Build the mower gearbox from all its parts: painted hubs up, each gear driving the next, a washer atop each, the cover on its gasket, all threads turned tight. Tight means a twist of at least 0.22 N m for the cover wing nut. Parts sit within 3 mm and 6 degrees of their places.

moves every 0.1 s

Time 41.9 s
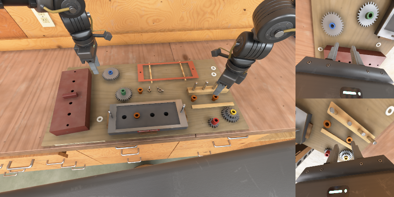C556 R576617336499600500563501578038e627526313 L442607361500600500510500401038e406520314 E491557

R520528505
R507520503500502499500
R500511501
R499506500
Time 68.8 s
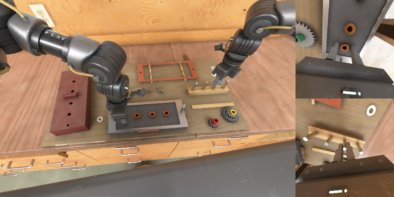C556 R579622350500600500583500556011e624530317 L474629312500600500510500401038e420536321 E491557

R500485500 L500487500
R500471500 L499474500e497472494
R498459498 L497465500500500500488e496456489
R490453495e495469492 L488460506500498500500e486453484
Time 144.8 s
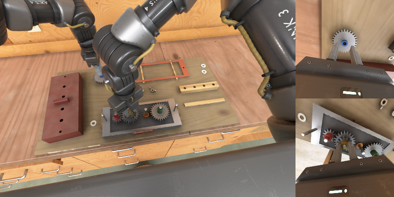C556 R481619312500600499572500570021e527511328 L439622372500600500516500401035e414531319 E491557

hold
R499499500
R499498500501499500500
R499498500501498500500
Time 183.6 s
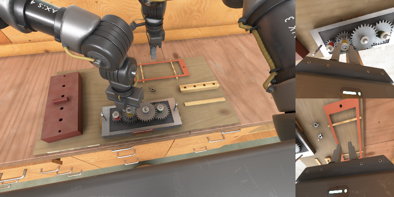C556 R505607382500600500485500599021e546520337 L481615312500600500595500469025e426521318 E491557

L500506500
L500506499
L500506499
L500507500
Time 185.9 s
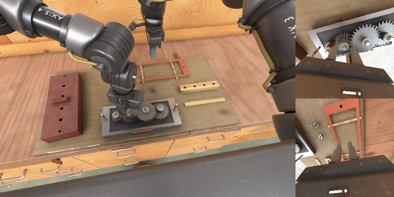C556 R504608381500600500485500599021e546520337 L481617312500600500595500469037e426523319 E491557

R485513486 L494483501500502500493
R475520478 L483476503500507500500
R468525472 L468478506500512500500
R465528471 L453487509500517500500
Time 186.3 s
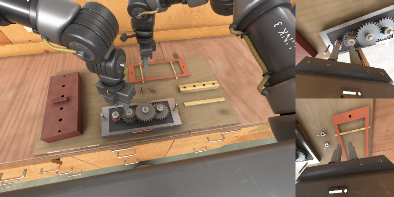C556 R494616373500600500485500599021e542523337 L472609314500600500591500458030e418517316 E491557

R472525477 L445497510500520500500
R483520486 L442501511500522500500
R494512494 L444502511500522500500e448498478
R499508497 L444502512500522501500e451498476
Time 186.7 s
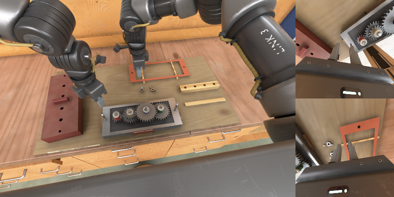C556 R488622367500600500485500599021e538528337 L449609319500600500574500433030e397516309 E491557

R500504499 L444502511500522501500e453500474
L444502511500521500500e456502473
R499501500 L443502511500522500500e458502471
L443502511500522500500e463502471
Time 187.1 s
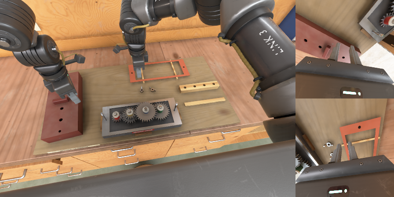C556 R488623367500600500485500599021e538529338 L426609323500600500551500414030e378518298 E491557

L445502511500521501500
L449502511500520501500
L461504508500516500500
L476508505500510500500
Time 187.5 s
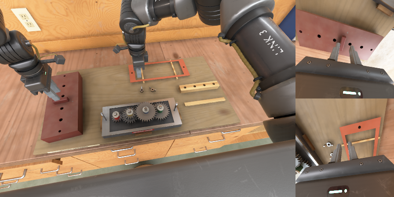C556 R488623367500600500485500599021e537529338 L408610327501600500529500404030e367520289 E491557

L488509502500505501500
hold
hold
L501501500
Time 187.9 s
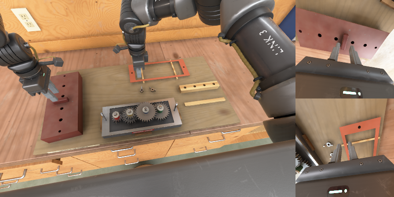C556 R488623367500600500485500599021e537529338 L406612328500600500526500403030e366521288 E491557

hold
R500502500
R500506500
R501512499
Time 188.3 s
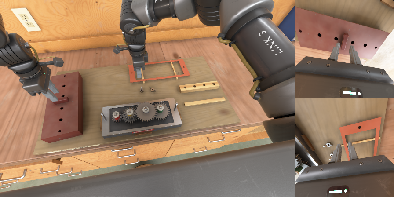C556 R488624367500600500485500599021e537530338 L406612328499600500526500403030e366521288 E491557

R501520499
R501527498
R500524499
R500517499
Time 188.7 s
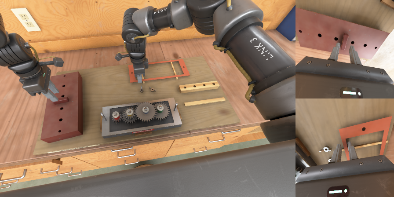C556 R488633367500600500485500599021e537535339 L406612328499600500526500403030e366521288 E491557

R500509500
hold
hold
R500501500500500500479
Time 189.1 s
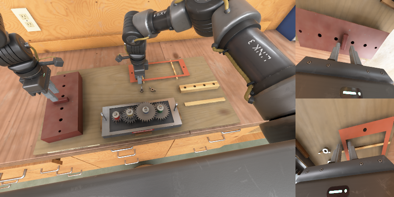C556 R488634367500600500485500599021e536537339 L406612328499600500526500403030e366521288 E491557

hold
hold
hold
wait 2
R500494499
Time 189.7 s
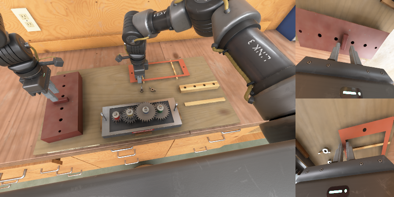C556 R488634367500600500485500599011e536537339 L406612328499600500526500404030e366521288 E491557

R499486497
R496475487
R492469474
R488469461
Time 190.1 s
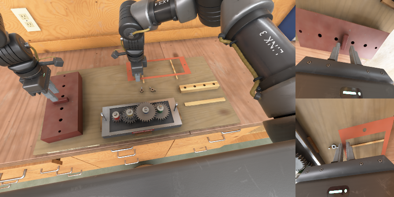C556 R486624360500600501485499599011e538530338 L406612328499600500526500404030e366521288 E491557

R485475453
R484481447
R484485446
R483487444
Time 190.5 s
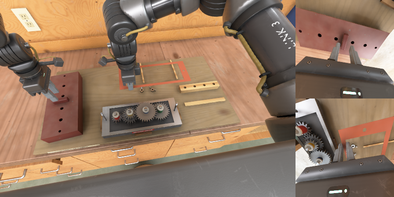C556 R480616339500600501485499599011e537523336 L406612328499600500526500404030e366521288 E491557

R483488444
R482488444
R482488445e477486486
R483488445e474486484
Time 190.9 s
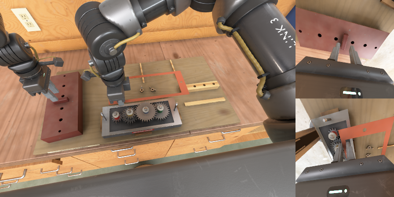C556 R472610317500600501485499599011e528519332 L406612328499600500526500404030e366521288 E491557

R483489445e473488483
R484494448e472493483
R486500453
R491506470
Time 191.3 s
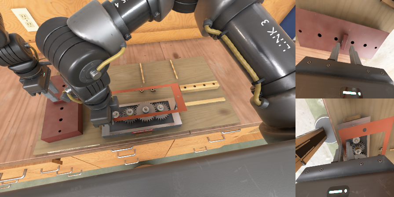C556 R466608297500600501485499599011e517516325 L406612328499600500526500404030e366521288 E491557

R496510486
R499510496
R500507499
hold
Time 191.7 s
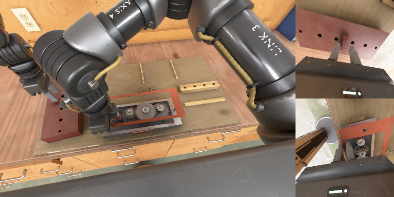C556 R465611295500600500485500599011e514519324 L406612328499600500526500404030e366521288 E491557

hold
hold
hold
hold
hold
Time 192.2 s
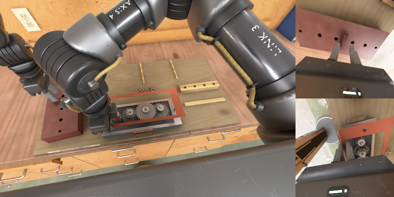C556 R465611295500600500485500599011e514519324 L406612328499600500526500403030e366521288 E491557

hold
R501502500
R502504500
R503506500
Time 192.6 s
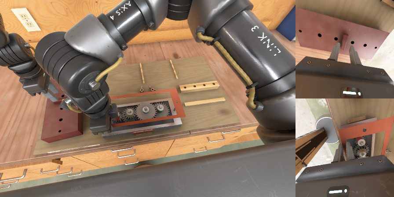C556 R466612295500600500485500599011e514519324 L406612328499600500526500404030e366521288 E491557

R502508500
R501511500
R500514500
R500520500
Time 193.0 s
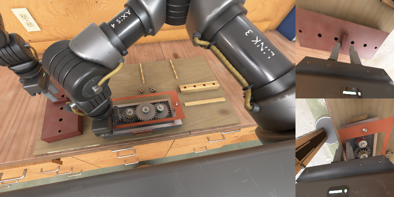C556 R466617295500600500485500599011e513522325 L406612328499600500526500404030e366521288 E491557

R500525500
R500526500
R500524500
R500517500
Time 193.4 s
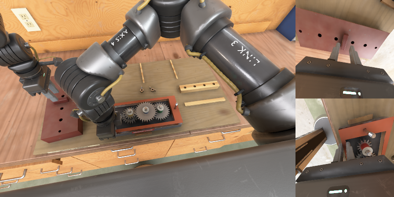C556 R466626295500600500485500599011e511529326 L406612328499600500526500404030e366521288 E491557

R501509500
R501505500
R501504499
R500503500
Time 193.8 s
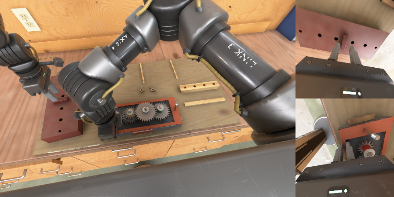C556 R466628295500600500485500599011e510531326 L406612328499600500526500404030e366521288 E491557

R500502500
hold
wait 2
L501507500
L501513501
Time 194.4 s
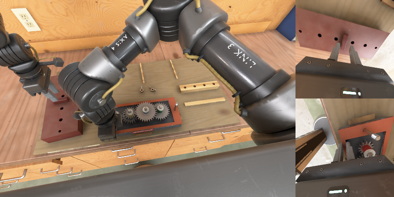C556 R466628295500600500485500599011e510532326 L406613328499600500526500403030e366522289 E491557

L500520501
L500523500
L500522500
L500517500
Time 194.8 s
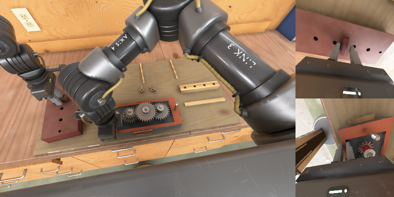C556 R466628295500600500485500599011e510532326 L406621328499600500526500404030e366527291 E491557

L500510500
hold
hold
R500501500500500500510 L500500500501500499469
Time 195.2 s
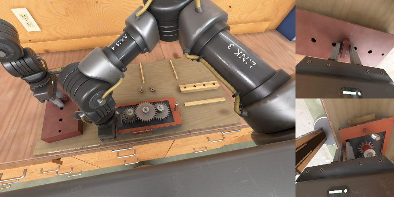C556 R466628295500600500485500599011e510532326 L406623328499600500526500403030e366529291 E491557

hold
L500501499500500500500
hold
L501501500
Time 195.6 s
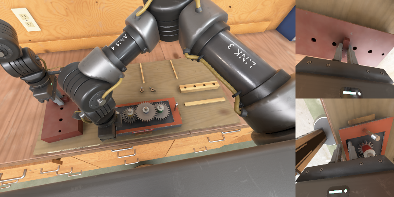C556 R466628295500600500485500599021e510532326 L406623328500600500526500403016e365529291 E491557

hold
hold
hold
R501494500 L501498500
R503485501500501500500 L501494500
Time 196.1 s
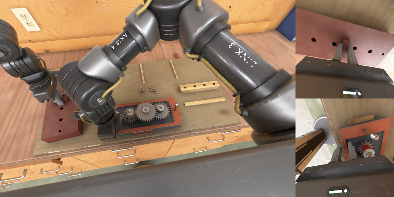C556 R466626295500600500485500599021e511531326 L406623328500600500526500403016e366529290 E491557

R512474505500503500500 L501488500
R524467509500505500508 L502480500e501482495
R538468515500507500500 L506468500501502500500
R549475519500509500500 L511460499502505501500
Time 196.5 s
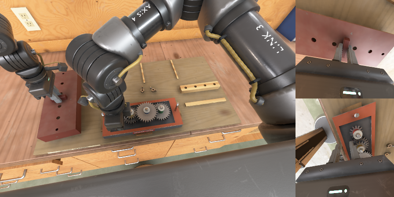C556 R477614300500600500493500600029e522522329 L407616327501600499524499403016e367525289 E491557

R555484521500511500500e556481517 L521449496502510501500
R556489522500511500500 L529448495501515500500
R556494523500511500500 L536457494501520500500
R556496523500511500500 L539470493501522500500
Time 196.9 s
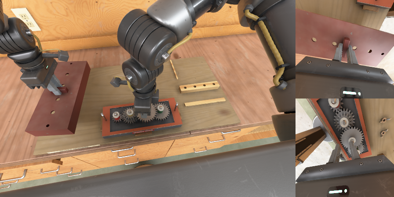C556 R499610309500600500508500600029e545517335 L418600326500600499501499400016e372514290 E491557

R556498523500512500500 L541479493501522500500
R556499524500512500500 L541483494501522500500e526484512
R557499524500511499500 L541487493501522500500e527486513
R556499523500511499500 L540490493501522500500e528488513
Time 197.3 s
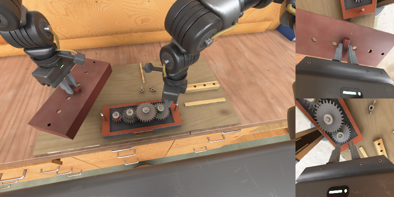C556 R521609319500600500524500597029e572517336 L434596323499600499470499405016e381509295 E491557

R556499522501511500500 L541492492501522499500e529487512
R556499522501512500500e562494481 L540493492501522499500e531488511
R556498523500512500500e558489475 L540492492501522499500e531488510
R555498524500511500500e555494474 L540492493501522499500e532491510
